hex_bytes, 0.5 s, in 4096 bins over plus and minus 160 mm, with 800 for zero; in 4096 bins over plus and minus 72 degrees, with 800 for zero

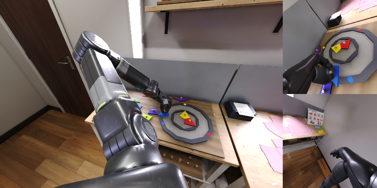R 366 30 -411, 0 100 0, 98 0 19, 96, tips 15 -12 123, 21 106 124, 4 106 125, -13 107 122, -28 104 102. L 123 495 483, -4 100 -2, -88 -5 -48, 5, tips 15 -37 125, 24 -55 125, 7 -57 126, -10 -40 63, -21 -39 57. Base. Head 79 36. Camera 582, -3 59 81, 100 5 0

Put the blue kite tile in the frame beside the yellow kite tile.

800800800800800800000800800800800800800800800800800800800800800800B0D4D18847F07F1957FF4800800800800800800800800800800800800800800800800800800800800
